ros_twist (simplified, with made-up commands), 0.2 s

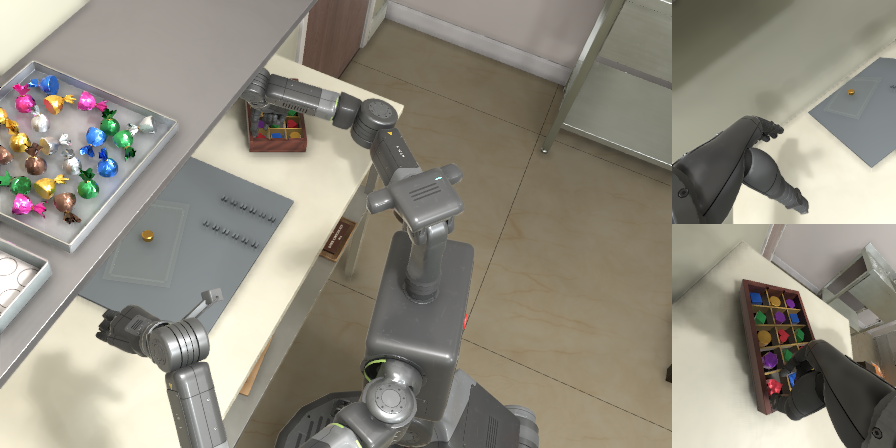R 509 -550 54, 6 17 -98, -36 -92 -18, 17, tips 15 24 124, 15 68 126, 7 44 67, -10 41 59, -21 41 53. L 495 238 267, 6 -17 -98, -94 33 -11, 96, tips 15 12 123, 21 -106 124, 4 -106 125, -13 -107 122, -28 -104 102. Base. Camera 157 868 1495, 5 -63 -77, -96 -24 13

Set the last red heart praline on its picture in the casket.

right_twist: {linear: {x: 0.002, y: -0.002, z: 0.008}, angular: {x: 0.00, y: 0.00, z: 0.00}}
right_gripper: {position: 0.022}
right_thumb: {thumb_x: 0.004, thumb_y: -0.010, thumb_z: 0.001}
right_index: {index_x: 0.000, index_y: 0.000, index_z: 0.000}
right_middle: {middle_x: 0.000, middle_y: 0.000, middle_z: 0.000}
right_ring: {ring_x: 0.000, ring_y: 0.000, ring_z: 0.000}
right_little: {little_x: 0.000, little_y: 0.000, little_z: 0.000}
left_twist: {linear: {x: 0.000, y: 0.000, z: 0.000}, angular: {x: 0.00, y: 0.00, z: 0.00}}
left_gripper: {position: 0.096}
left_thumb: {thumb_x: 0.000, thumb_y: 0.000, thumb_z: 0.000}
left_index: {index_x: 0.000, index_y: 0.000, index_z: 0.000}
left_middle: {middle_x: 0.000, middle_y: 0.000, middle_z: 0.000}
left_ring: {ring_x: 0.000, ring_y: 0.000, ring_z: 0.000}
left_little: {little_x: 0.000, little_y: 0.000, little_z: 0.000}
cmd_vel: {linear: {x: 0.000, y: 0.000}, angular: {z: 0.00}}
